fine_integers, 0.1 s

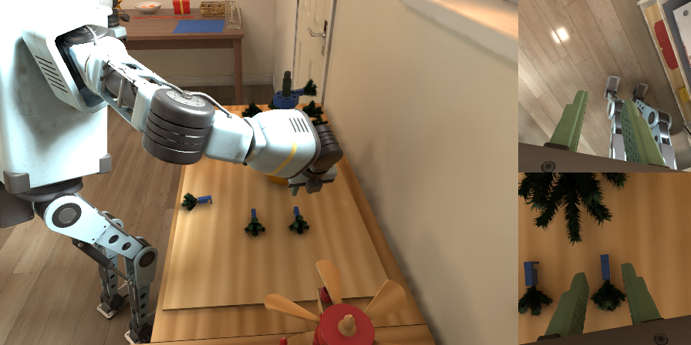R 287 -633 124, 28 32 -91, 76 -65 0, 34. L 377 266 245, 0 0 -100, 3 -100 0, 34. Base. Camera -317 -967 700, 62 49 -61, 62 -78 0
28742,-63335,12403,-26385,-12109,-5875,3377,37653,26618,24471,31388,520,-78,3377,0,0,0

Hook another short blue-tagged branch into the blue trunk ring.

28623,-62583,8794,-27183,-10525,-6310,3377,37697,26596,24472,31385,520,-88,3377,-13,10,0
